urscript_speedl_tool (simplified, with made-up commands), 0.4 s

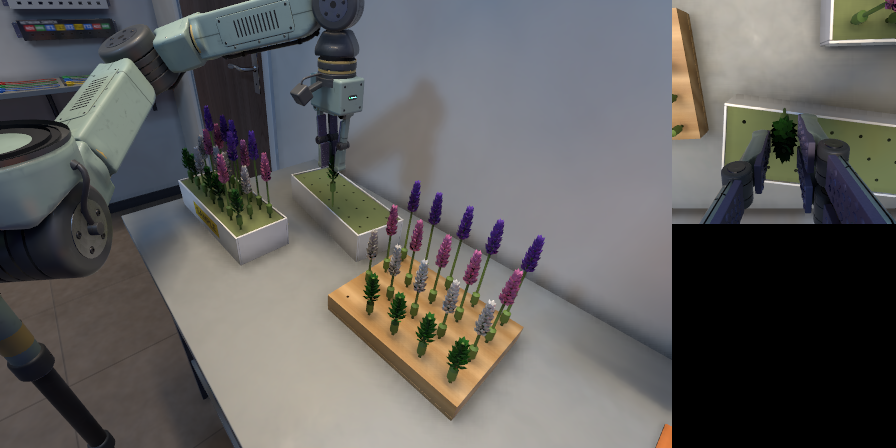R 4 260 598, 0 100 -1, -62 0 78, 20. Base. Camera 461, 1 56 83, 100 -2 0

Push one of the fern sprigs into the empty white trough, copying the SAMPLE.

speedl(in_tool([-0.089, 0.139, 0.008, 0.00, 0.00, 0.00]), a=5)
rq_move(221)
set_base([0.000, 0.000, 0.000])
